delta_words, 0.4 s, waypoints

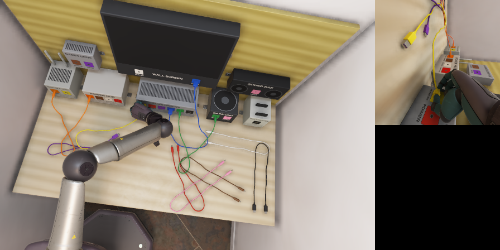R -98 1100 453, 5 66 75, -100 0 6, 3, tips 18 34 106, 18 59 108, 7 45 63, -11 43 56, -22 42 50. Base. Camera 1158, 10 94 32, 99 -11 0

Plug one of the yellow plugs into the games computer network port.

R down 1 away 10 tipnear 1 ccw 1 close 3t501518489i504482488m500500500r500500500l500500500 B500500500
